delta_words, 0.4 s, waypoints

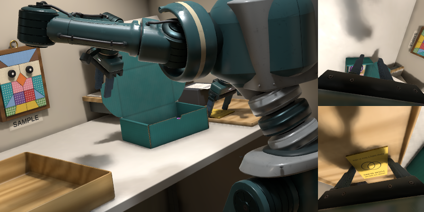R 157 474 1822, -32 90 30, -69 0 -72, 94. L -202 280 1481, -27 90 35, -55 -44 71, 40. Base. Camera 1273, -3 23 97, 99 12 0

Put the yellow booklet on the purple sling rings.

R right 13 up 61 near 28 ccw 15 close 8 L away 1 B500500500
